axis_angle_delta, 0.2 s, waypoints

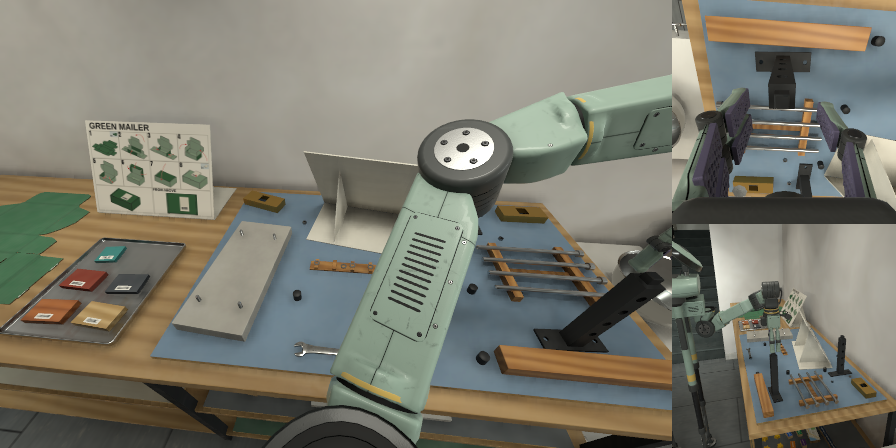R 504 -481 267, 0 0 -100, 0 100 0, 62. Base. Camera 240 3 555, 75 3 -66, 3 -100 0

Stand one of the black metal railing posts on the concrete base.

position: 0.0 0.0 -1.1
base: 0.0 0.0 0.0
